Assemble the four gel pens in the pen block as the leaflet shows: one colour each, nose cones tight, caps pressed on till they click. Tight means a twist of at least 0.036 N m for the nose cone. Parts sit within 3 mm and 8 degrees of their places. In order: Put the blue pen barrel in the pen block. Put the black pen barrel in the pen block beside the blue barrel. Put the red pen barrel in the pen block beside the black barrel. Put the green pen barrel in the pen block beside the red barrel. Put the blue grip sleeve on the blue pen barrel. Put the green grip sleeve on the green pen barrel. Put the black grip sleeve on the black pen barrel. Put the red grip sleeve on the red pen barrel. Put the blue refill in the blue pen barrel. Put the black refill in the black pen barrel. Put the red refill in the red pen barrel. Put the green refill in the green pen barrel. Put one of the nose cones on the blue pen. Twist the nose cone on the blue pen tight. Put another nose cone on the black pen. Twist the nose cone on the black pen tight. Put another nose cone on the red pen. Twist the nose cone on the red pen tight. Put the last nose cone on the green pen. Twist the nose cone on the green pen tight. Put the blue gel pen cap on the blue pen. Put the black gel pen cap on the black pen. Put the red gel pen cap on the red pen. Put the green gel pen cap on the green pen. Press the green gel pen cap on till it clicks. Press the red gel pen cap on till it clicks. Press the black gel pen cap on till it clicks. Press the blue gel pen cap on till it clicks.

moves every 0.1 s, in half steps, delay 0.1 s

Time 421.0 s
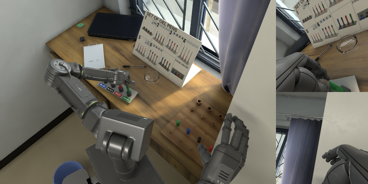C555 R525633312510542590558424529081t513490603i518589604m503590605r489590602l476588586e481676211 L456791468500600500477500403005t513470604i520454605m505451605r492466550l482465545e396702418

L500498500502586499500t501489496l500500498
L500498500502592499500t500488496i498505498m500506498r500499499
L498498501502594499500t500488496i498506498r500499499
L501498502502594499500t499488496
L503498501500594500500t498488496i498508497m500506497e596446546
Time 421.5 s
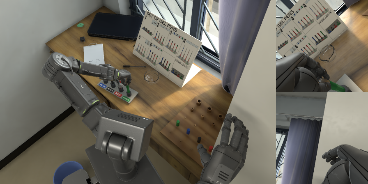C555 R525633312510542590558424529081t513490603i518589604m503590605r489590602l476588586e481676211 L456791468500600501428500431004t515469604i520452606m505452605r492465548l482465543e399694418

L502498499500594500500t497489496r500499499
L501500497498594501500
L499500496498594501500
L499500496498594501500
L499498498498594501500t494489496m500503499
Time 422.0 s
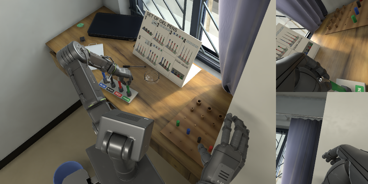C555 R525633312510542590558424529081t513490603i518589604m503590605r489590602l476588586e481676211 L456791468500600501400500491003t517469604i520452606m505453604r492464547l482465543e415688427

L499498498498594501500
L499498498501590502500
L499498498501568502500t492488495
Lt493492497i498508497m501499500l500499500
Li498509497
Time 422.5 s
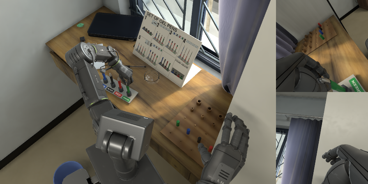C555 R525633313510542590558424529081t513490603i518589604m503590605r489590602l476588586e481676211 L456791468500600501414500550003t514469604i521451606m504455604r492464547l482465543e420695432

L499498496500504500500
Lt500492497i497511496
Lt502491497i497512496
Lt502494498i498507498
Lt501499500i501500500m500501500
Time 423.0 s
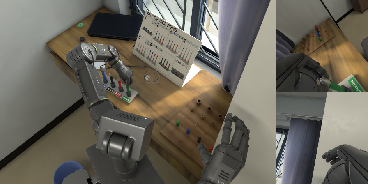C555 R525633312510542590558424529081t513490603i518589604m503590605r489590602l476588586e481676211 L456791468500600500415500553004t508469604i520452606m505453604r492464547l482464542e421696433

Lt501500500i501498500m500500499
Lt500501500i500498500m500499500
Lt500502500i500498500m500498500
Lt500503500i500497500m500497500
Lt501507500i499493499m500492500r500501502l500501502
Lt503506500i499495499r500501503l500501503
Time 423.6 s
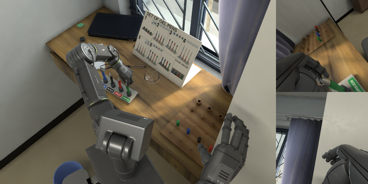C555 R525633312510542590558424529081t513490603i518589604m503590605r489590602l476588586e481676211 L456791468500600500415500553009t509472604i521448606m505451604r492464547l482464542e421696433

Lm500495501r500502506l501502505
Lm500498501r500500504l500501502
L501500497500486500500t501501501r500500503l501502503
L503500497500450500500i500501500r500500502
L502498495500416500500t501500500
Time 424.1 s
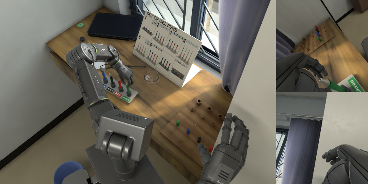C555 R525633313510542590558424529081t513490603i518589604m503590605r489590602l476588586e481676211 L456791468500600500413500550022t512478604i520443605m505444605r492465553l482467548e420695432

L501496496500392500500r500500501l500500501
L499496496502384499500r500500501
L497498497501382497500l500500501
L497498499501382497500r500501501
L497500497500384500500
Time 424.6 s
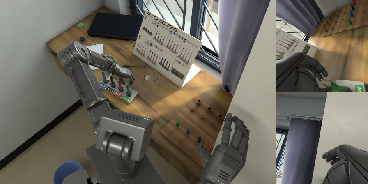C555 R525633312510542590558424529081t513490603i518589604m503590605r489590602l476588586e481676211 L456791468501600501403501475021t512478604i520444605m505444605r492465555l482468549e412687425

L498500494498386501500l500499501e400548449
L499500492496388501500
L502498495500398500500
L504496499502430499500
L505496502503464501500
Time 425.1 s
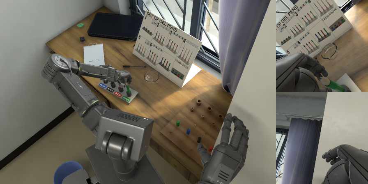C555 R525633312510542590558424529081t513490603i518589604m503590605r489590602l476588586e481676211 L455791467500600499445500416021t512478604i520444605m505444605r492466555l482467550e397696417

hold
hold
hold
L499480498500500500500
L501462497t500503500i500497500m500497500
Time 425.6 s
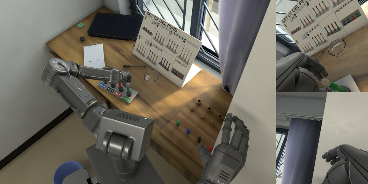C555 R525633312510542590558424529081t513490603i518589604m503590605r489590602l476588586e481676211 L456790468500600500459500409021t512478604i520444605m505444605r492466555l482467550e396699417

L507442491
L521434482500504500500
L546446462500512500500
L571468442500522500500
L592494424500530500500
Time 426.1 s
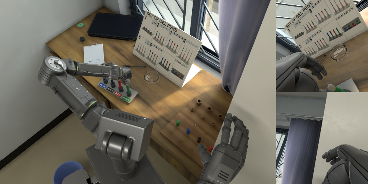C555 R525633312510542590558424529081t513490603i518589604m503590605r489590602l476588586e481676211 L460780464500600500456500410027t512480604i520441605m505441605r492466555l482467550e395693414

L603510415500536500500
L608520412500540500500
L610524411500542500500
L610526411500542500500
L609526409499542498500
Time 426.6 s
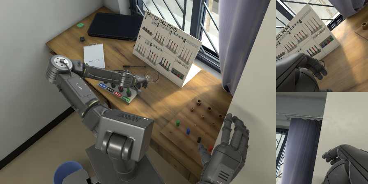C555 R525633312510542590558424529081t513490603i518589604m503590605r489590602l476588586e481676211 L482782447499600501434500425027t512480604i520441605m505441605r492466555l482467550e402703424

L609526409499542498500
L609524409499542498500
L609524409500542500500
L609524409500542500500
L609526409500542500500
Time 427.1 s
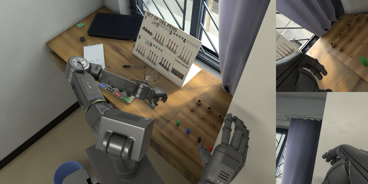C555 R525633312510542590558424529081t513490603i518589604m503590605r489590602l476588586e481676211 L504788428500600501414500448027t512480604i520441605m505441605r492466555l482467550e417721434

L609526409499542498500e607590525
L608530410499542498500e610586515
L603534414499540498500e611576506
L588546425500532500500e597574497
L568556441500522500500e577566489
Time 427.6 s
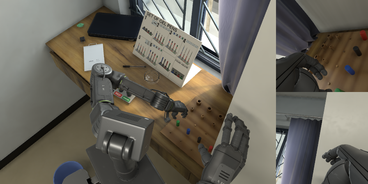C555 R526633312510542590558424529081t513490603i518589604m503590605r489590602l476588586e481676211 L525794411500600500404500473027t512480604i520441605m505441605r492466555l482467550e435736438

L540556464e548550487
L517548483e522530490
L504530494
hold
hold
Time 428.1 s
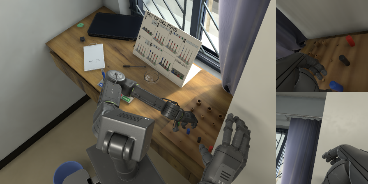C555 R526633312510542590558424529081t513490603i518589604m503590605r489590602l476588586e481676211 L534804404500600500401500483027t512480604i520441605m505441605r492466555l482467550e446746436

L498500501
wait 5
L497498499
hold
hold
hold
L501510497
L503520497
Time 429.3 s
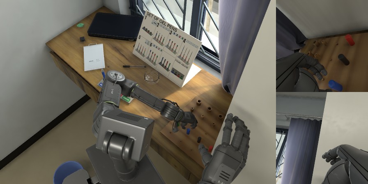C555 R526633312510542590558424529081t513490603i518589604m503590605r489590602l476588586e481676211 L534804404500600500401500483027t512480604i520441605m505441605r492466555l482467550e446746436

L503532497
L501536497
L499534498
L499526498
hold
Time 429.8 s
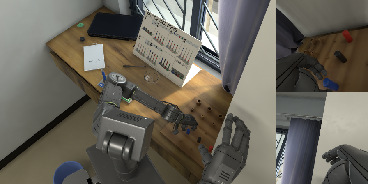C555 R526633312510542590558424529081t513490603i518589604m503590605r489590602l476588586e481676211 L535811404500600500402500483027t512480604i520441605m505441605r492466555l482467550e447749434

L497506499
hold
Lt500497500i500503500m500503500
Lt500495500i500505500m500505500
Li500505500m500505500
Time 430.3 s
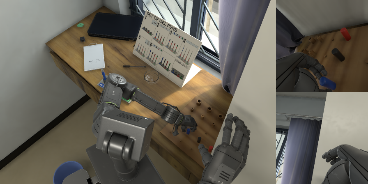C555 R526633312510542590558424529081t513490603i518589604m503590605r489590602l476588586e481676211 L534812403500600500401500483022t512478604i520443605m505443605r492466555l482467550e447750434

Lt500496500i500506500m500505500
Lt500497500i500506500m500505500
Lt500497500i500506500m500505500
Lt500501500i500506500m500505500
Lt500498499i499502499m500501499
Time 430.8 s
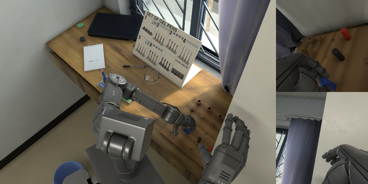C555 R526633312510542590558424529081t513490603i518589604m503590605r489590602l476588586e481676211 L534812403500600500401500483012t512475605i521450606m505450606r492466555l482467550e447750434

Lr500500499l500500499
Ll500500498
Lt501497500r500500498
hold
hold
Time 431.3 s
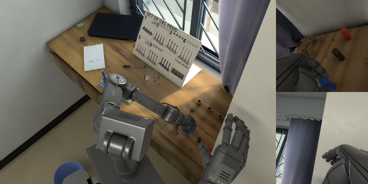C555 R526633312510542590558424529081t513490603i518589604m503590605r489590602l476588586e481676211 L534812403500600500401500483013t512475604i520450605m505449605r492466554l482467549e447750434

hold
L499484498
L498464501
L491438505
L480420514499498498500
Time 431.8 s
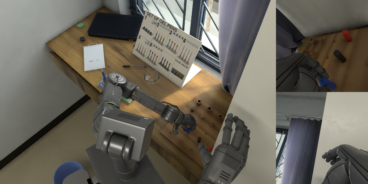C555 R526633312510542590558424529081t513490603i518589604m503590605r489590602l476588586e481676211 L534809404500600500402500483013t513475605i520450605m505449605r492466553l482467548e447749435

L458414530499492498500
L438422546500488500500
L417436564500484500500
L404450575500482500500
L397460580500480500500
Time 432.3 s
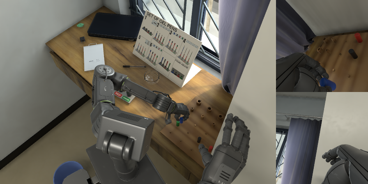C555 R526633312510542590558424529081t513490603i518589604m503590605r489590602l476588586e481676211 L521792414501600500403501474013t513475605i520450605m505449605r492466553l482467548e430733437

L393466581499478503500
L393468581499478503500
L394468583501478502500
L394470583500478500500e410406446
L394468583500478500500
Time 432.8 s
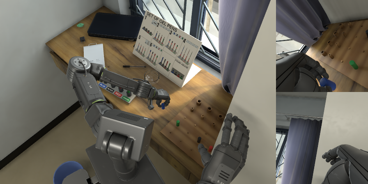C555 R525633312510542590558424529081t513490603i518589604m503590605r489590602l476588586e481676211 L501786430500600500408500461013t513475605i520450605m505449605r492466553l482467548e413716432

L394468583500478500500
L394468583500478500500
L394468583501478502500
L396468583501478502500
L396468583501478502500
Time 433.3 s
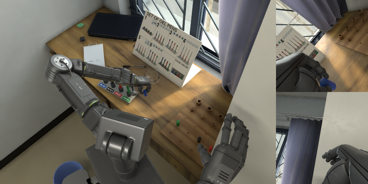C555 R525633312510542590558424529081t513490603i518589604m503590605r489590602l476588586e481676211 L479780447501600500415500447013t513475605i520450605m505449605r492466553l482467548e399698420

L396470583500478500500e517408464
L395468585500478500500e505438466
L396466587503478501500e474488463
L396464587503478501500e445532460
L394466583500478500500e442550464
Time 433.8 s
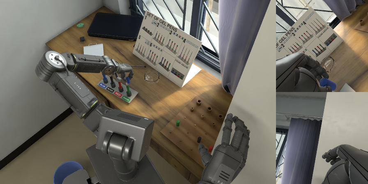C555 R526633312510542590558424529081t513490603i518589604m503590605r489590602l476588586e481676211 L455773467500600500426500433013t513475605i520450605m505449605r492466553l482467548e395686409

L393468581500480500500e454548472
L395470579500480500500
L397472580500480500500
L401476579501480502500
L410490573501482502500
